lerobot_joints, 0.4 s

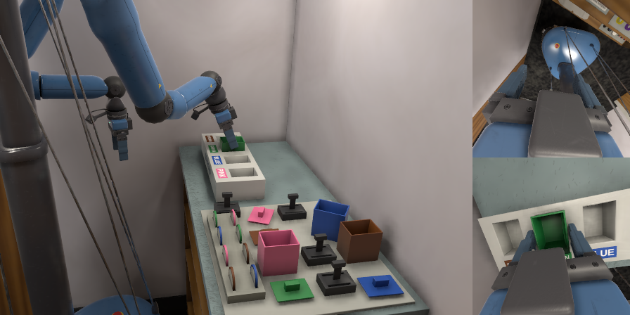R joints -40 22 74 -17 -84 56, 527 78 97, 33 -9 -94, -27 -96 0, 67. L joints -4 -45 130 0 -85 4, 165 209 64, 0 0 -100, 0 -100 0, 94. Torso joints 830. Base. Camera -62 -1143 617, 41 82 -40, 90 -44 2
{"right_j1.pos": -40.0, "right_j2.pos": 21.6, "right_j3.pos": 74.2, "right_j4.pos": -16.5, "right_j5.pos": -84.3, "right_j6.pos": 55.6, "right_grip.pos": 72, "left_j1.pos": -4.1, "left_j2.pos": -44.7, "left_j3.pos": 130.0, "left_j4.pos": 0.0, "left_j5.pos": -85.2, "left_j6.pos": 4.2, "left_grip.pos": 100, "t1.pos": 830.2, "forward.pos": 0.0, "left.pos": 0.0, "turn_left.pos": 0.0}

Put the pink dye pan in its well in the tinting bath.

{"right_j1.pos": -40.0, "right_j2.pos": 21.6, "right_j3.pos": 75.3, "right_j4.pos": -16.4, "right_j5.pos": -85.4, "right_j6.pos": 55.2, "right_grip.pos": 81, "left_j1.pos": -4.2, "left_j2.pos": -44.7, "left_j3.pos": 130.0, "left_j4.pos": 0.0, "left_j5.pos": -85.2, "left_j6.pos": 4.3, "left_grip.pos": 100, "t1.pos": 830.3, "forward.pos": 0.0, "left.pos": 0.0, "turn_left.pos": 0.0}
